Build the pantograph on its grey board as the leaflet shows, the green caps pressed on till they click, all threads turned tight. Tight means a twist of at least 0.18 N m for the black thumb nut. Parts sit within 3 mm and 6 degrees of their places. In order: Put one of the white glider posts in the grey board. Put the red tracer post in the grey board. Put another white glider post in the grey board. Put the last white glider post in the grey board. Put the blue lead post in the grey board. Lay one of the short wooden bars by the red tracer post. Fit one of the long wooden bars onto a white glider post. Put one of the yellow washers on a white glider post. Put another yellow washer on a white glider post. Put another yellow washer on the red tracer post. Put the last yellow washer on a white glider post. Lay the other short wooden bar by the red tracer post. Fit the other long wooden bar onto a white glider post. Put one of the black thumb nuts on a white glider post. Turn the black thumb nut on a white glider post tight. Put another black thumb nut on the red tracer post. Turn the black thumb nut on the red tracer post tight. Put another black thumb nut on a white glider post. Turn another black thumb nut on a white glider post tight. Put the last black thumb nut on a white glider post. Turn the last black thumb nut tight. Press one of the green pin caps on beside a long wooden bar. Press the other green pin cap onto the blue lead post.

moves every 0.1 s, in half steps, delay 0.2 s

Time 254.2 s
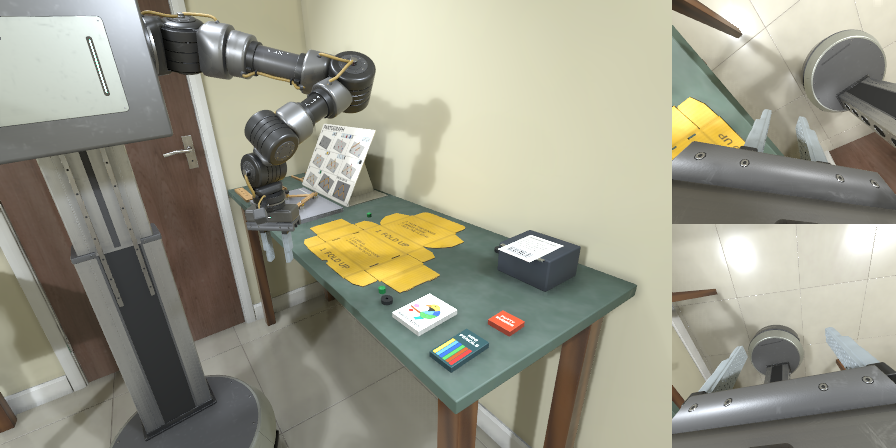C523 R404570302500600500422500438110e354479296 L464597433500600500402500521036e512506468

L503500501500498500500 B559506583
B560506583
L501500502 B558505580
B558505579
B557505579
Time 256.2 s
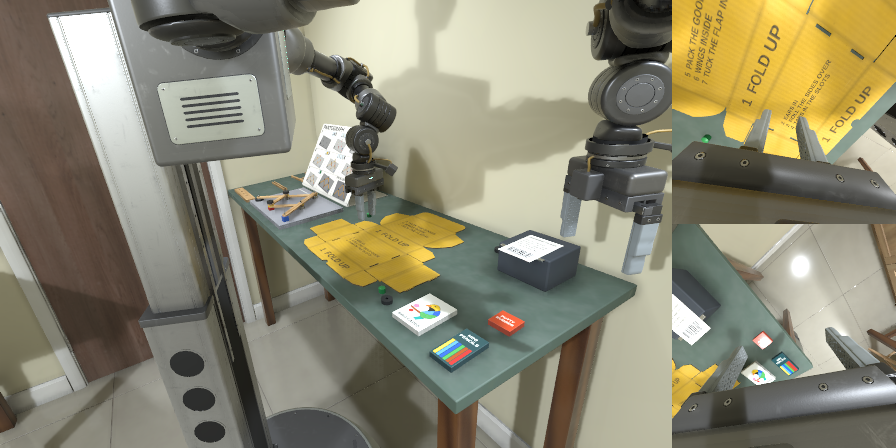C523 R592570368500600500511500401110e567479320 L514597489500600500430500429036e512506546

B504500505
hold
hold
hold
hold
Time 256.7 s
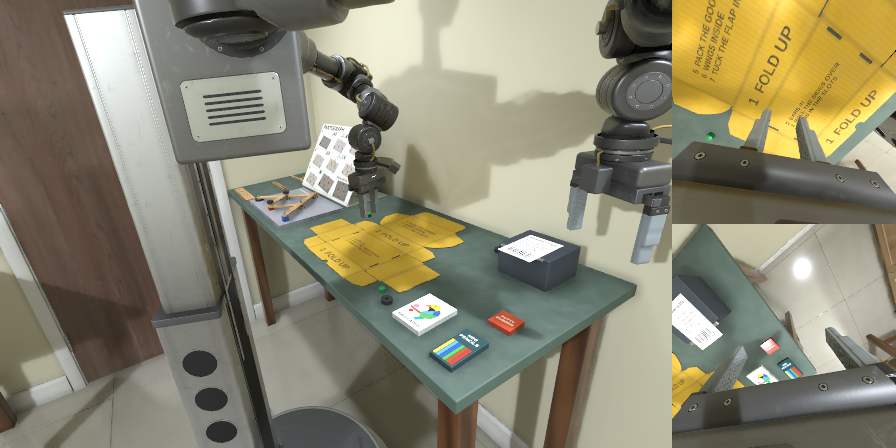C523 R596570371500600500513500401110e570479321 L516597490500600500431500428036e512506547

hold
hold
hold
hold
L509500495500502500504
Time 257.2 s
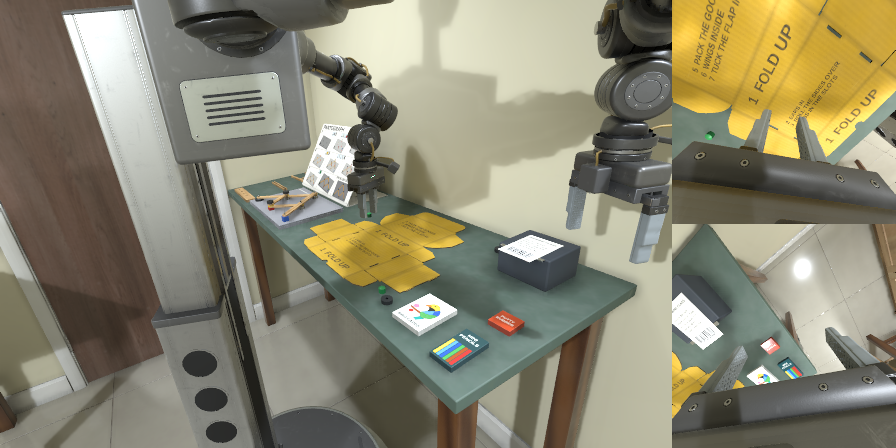C523 R596570372500600500513500401110e570479321 L515597491500600500431500427036e512506547

L525502489
L552504478500504500500
L575504466500508500500
L594504460500510500500
L602506455500512500500
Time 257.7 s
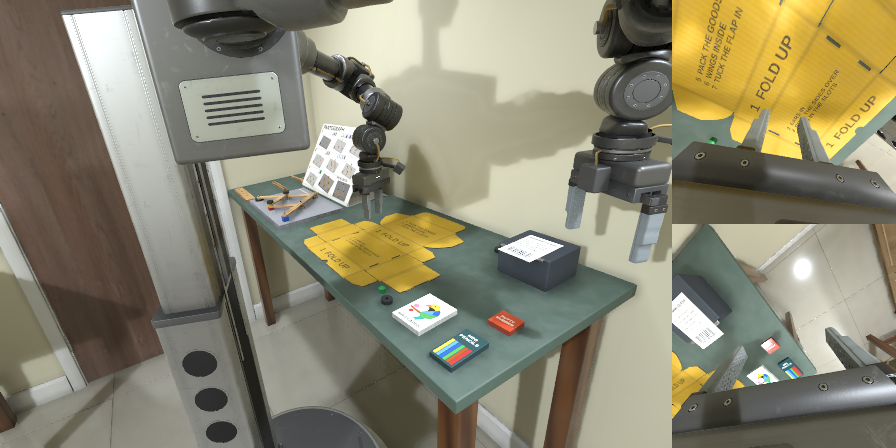C523 R596570372500600500513500401110e570479322 L522598487500600500430500429040e518506542

L602506455500512500500
L605506454501512498500
L605506454501512498500e558492432
L603506453500512500500
L605504454500512500500
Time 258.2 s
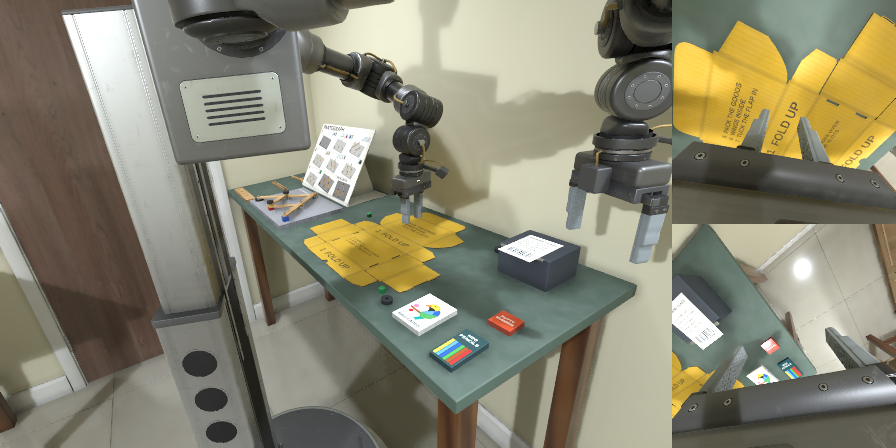C523 R596570371500600500513500401110e570479322 L550599476500600500422500437040e534506526

L602506455499510497500
L605506454499510497500
L604506456501512498500
L595506460501512498500
L583506463501510498500
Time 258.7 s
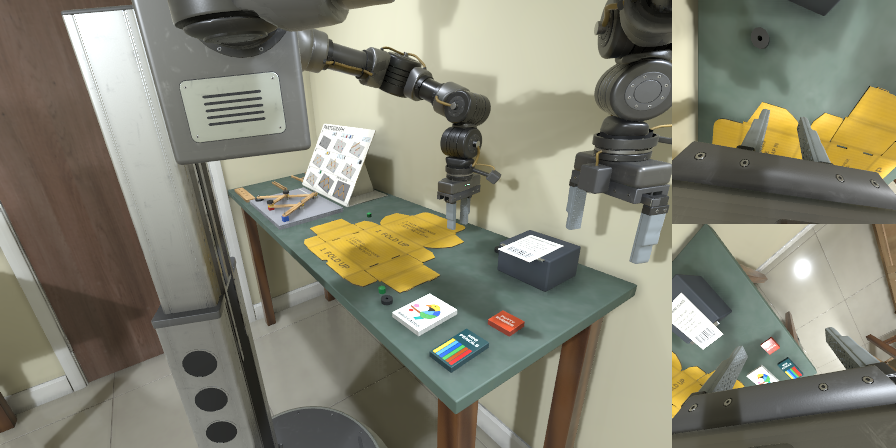C523 R596570371500600500513500401110e570479322 L577601463499600500416499445040e546505504

L560504475
L541502484500504500500
L524500491
L513500495
L508500497
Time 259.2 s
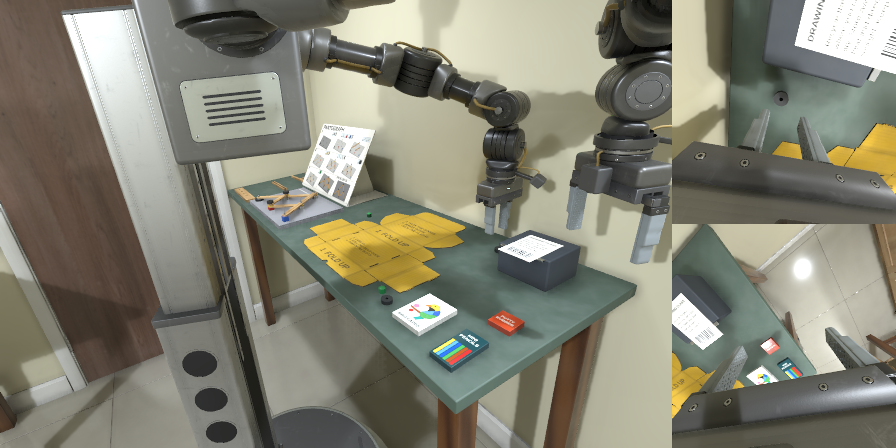C523 R596570371500600500513500401110e570479322 L595602456499600500413499451040e551505486

hold
hold
hold
L500522500
L498542499
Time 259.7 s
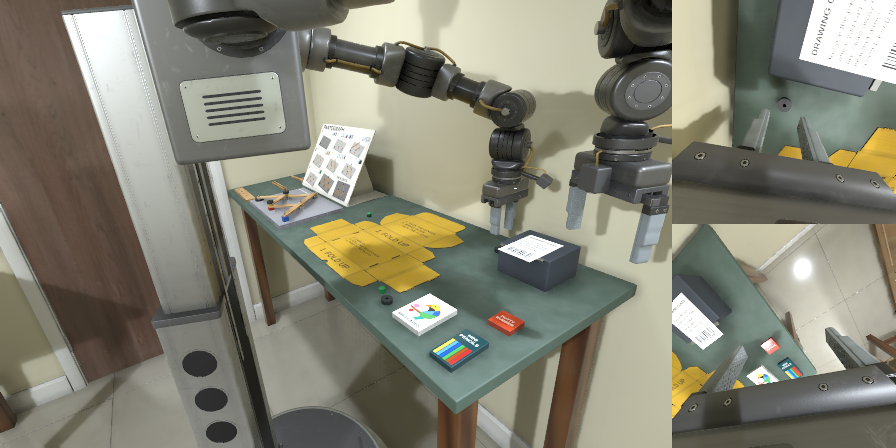C523 R596570371500600500513500401110e570479322 L596602455500600500413500451040e551505484

L499554497
L501552498501500498500
L498546499
L499534502
L500518500
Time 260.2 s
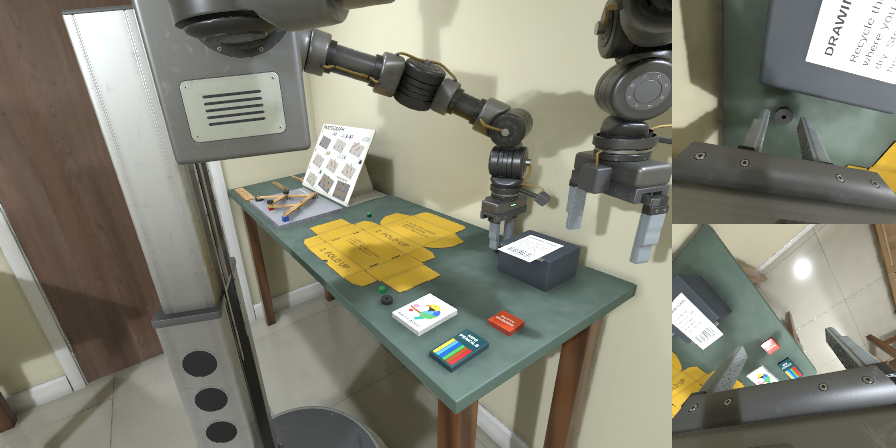C523 R596570371500600500513500401110e570479321 L596615455500600500413500451040e549513477

hold
hold
L500500500500500500460
hold
hold
hold
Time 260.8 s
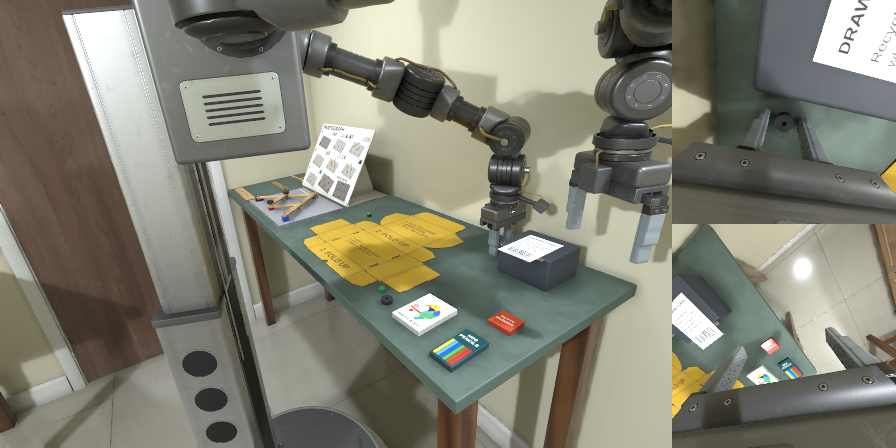C523 R596570371500600500513500401110e570479321 L596617455500600500413500451030e548514475

hold
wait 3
L500476500
L497448501
L493420510
L484408519499498502500
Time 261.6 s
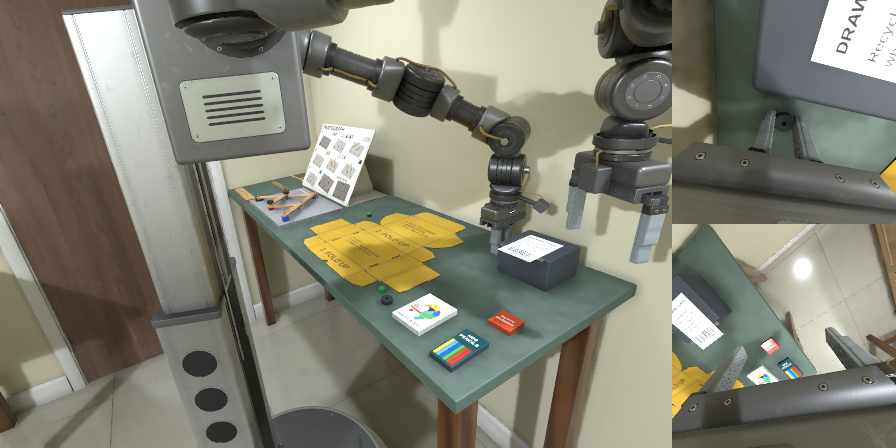C523 R596570371500600500513500401110e570479321 L596614455500600500413501451025e550511479

L477424531499480502500
L466452540500456500500
L455476554500438500500
L445484567499430502500
L439486575499428502500e462492597
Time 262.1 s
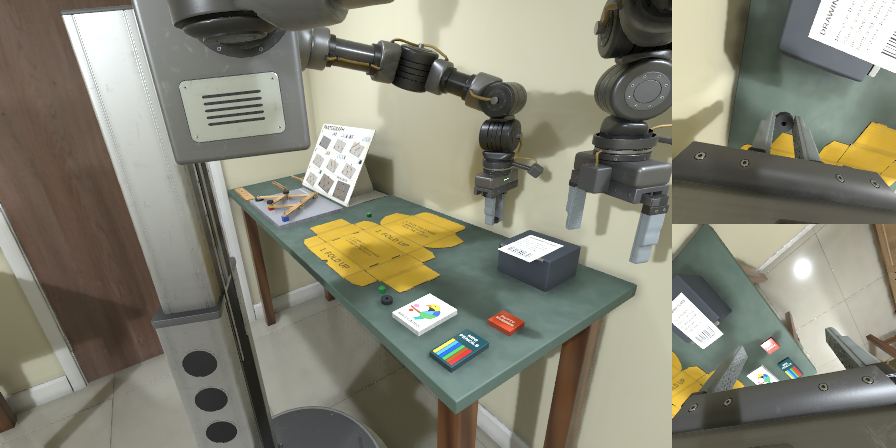C523 R596570371500600500513500401110e570479321 L590596462501600500425501434025e548502501

L436486581500426500500e457482599
L435486580500424500500e455476592
L435488578499424502500e453480584
L435486578499424502500e450472580
L435486578499426502500e442480577
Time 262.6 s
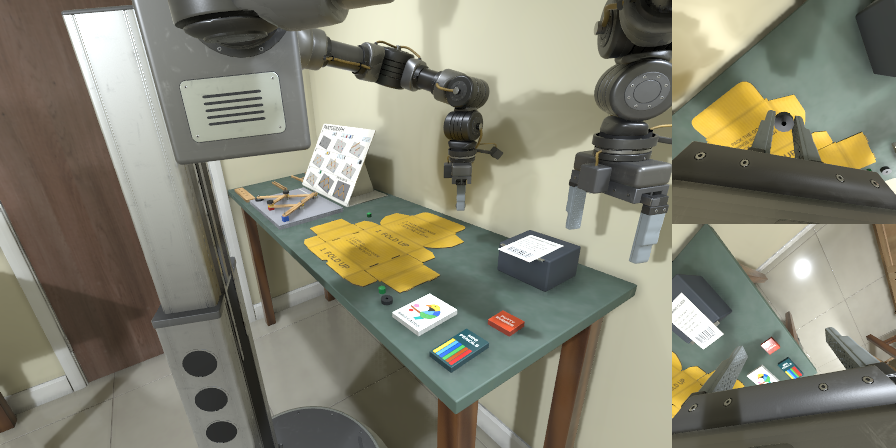C523 R596570372500600500513500401110e570479321 L574592482501600500483500402025e536498526

L435486578500424500500e434488575
L435486578500424500500
L435486580499424502500
L437486579499426502500
L437488579500426500500
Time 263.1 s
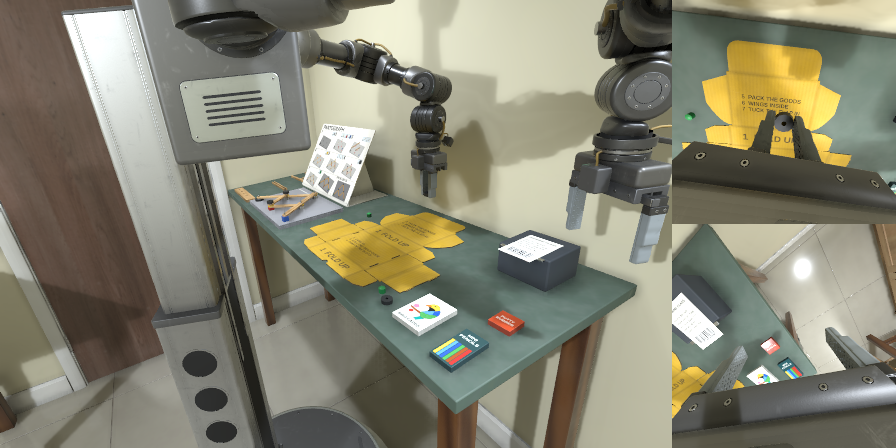C523 R596570371500600500513500401110e570479321 L557589503500600500550500413025e518495546

L437488579502426501500
L435492578502426501500
L435498578500426500500
L435504578500424500500
L435508578499426502500
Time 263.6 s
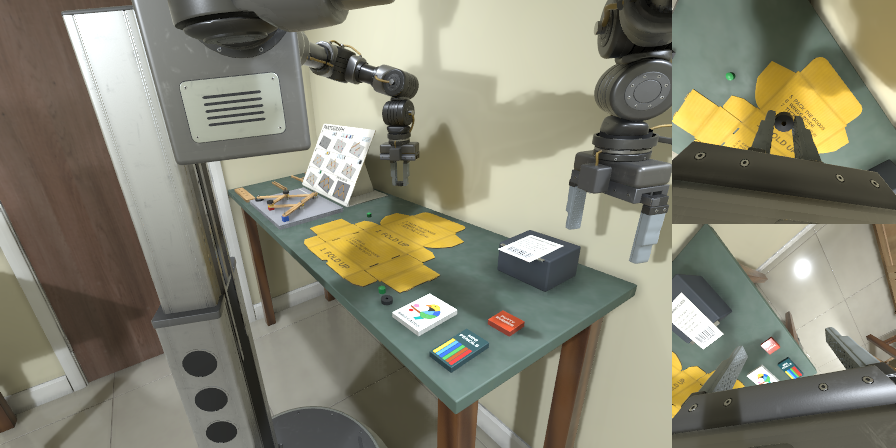C523 R596570371500600500513500401110e570479321 L540586524500600501593500464025e495492560

L435514578500426500500
L437518579500426500500
L437518579500426500500
L437518579500426500500
L435518578500426500500
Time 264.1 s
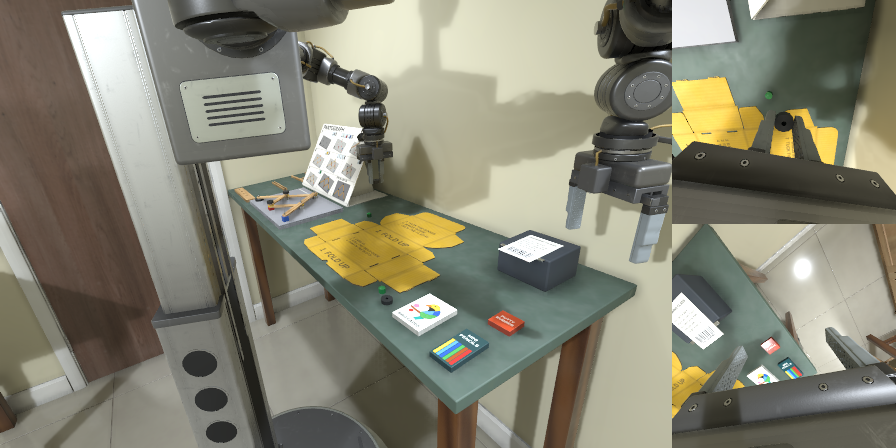C523 R596570371500600500513500401110e570479321 L523589545500600500595500532025e473489566

L435518578500426500500
L438518577500426500500
L437518579502426501500
L435520580502426501500
L435520578501426498500
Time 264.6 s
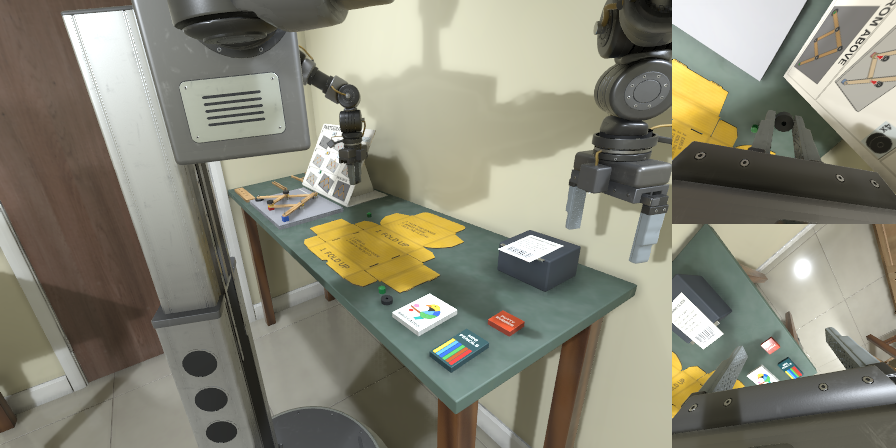C523 R596570371500600500513500401110e570479321 L506594566500600499552501585025e458485567

L435518578501426498500
L436516576500426500500
L442516573500430500500
L447516568502436501500
L459512551502452501500
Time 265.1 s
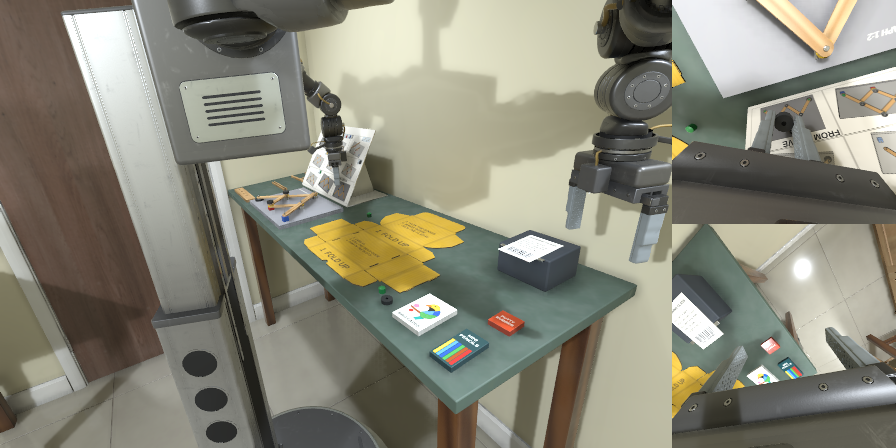C523 R596570371500600500513500401110e570479321 L489599587500600499487501599025e453483567

L471508535500466500500
L481506522500478500500
L488504512500488500500
L496500505
L499498502502498501500
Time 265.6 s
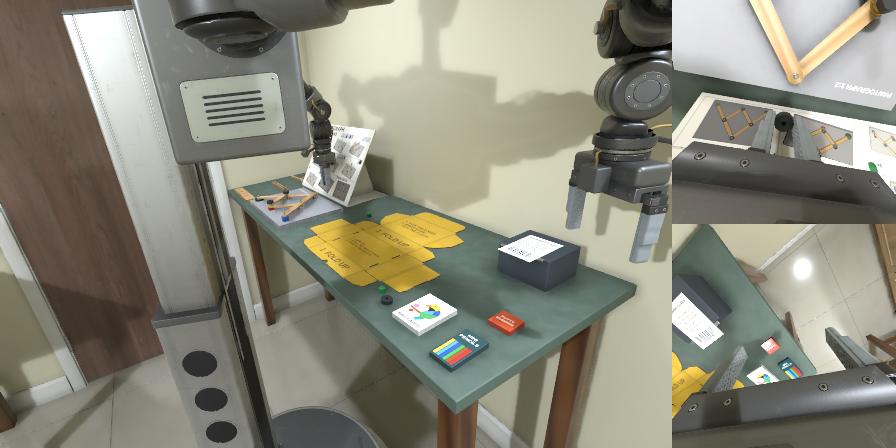C523 R596570371500600500513500401110e570479321 L480602598500600500453500588025e453485567

hold
L500500500500500500500
hold
hold
L488500492
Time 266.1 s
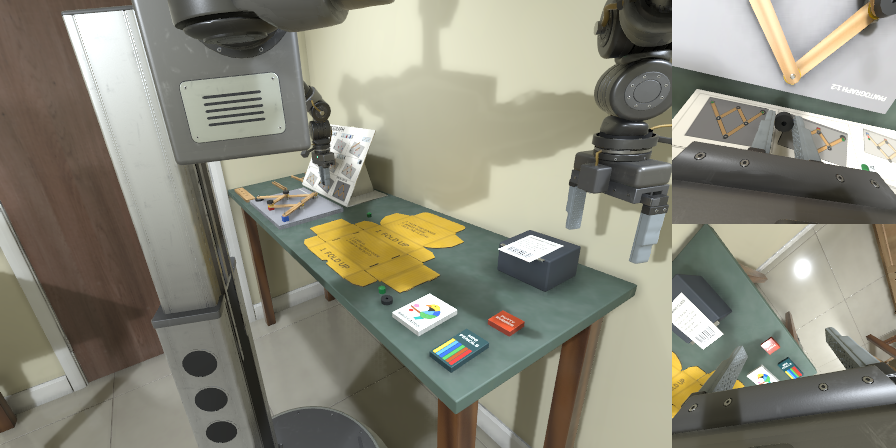C523 R596570371500600500513500401110e570479321 L480602598500600500452500588025e453485567

L474500484
L463498476
L458498476
L467498480
L477500487
